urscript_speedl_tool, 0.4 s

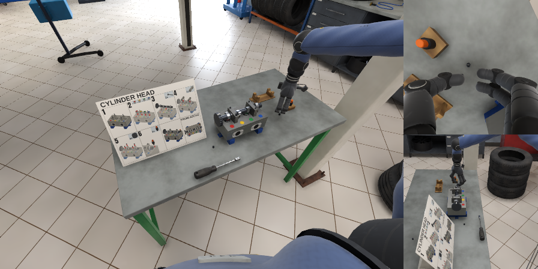R 432 667 765, -1 100 -1, -33 -1 -94, 22, tips 0 -23 159, 15 21 160, -15 22 160. Base. Head -12 49. Camera 1538, 0 76 65, 100 1 0

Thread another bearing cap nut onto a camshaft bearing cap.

speedl(in_tool([0.009, -0.010, 0.040, 0.00, 0.02, -0.04]), a=5)
rq_move(218)
set_thumb([0.000, 0.000, 0.000])
set_index([0.000, 0.000, 0.000])
set_middle([0.000, 0.000, 0.000])
set_base([0.000, 0.000, 0.000])
set_head([0.00, 0.00])
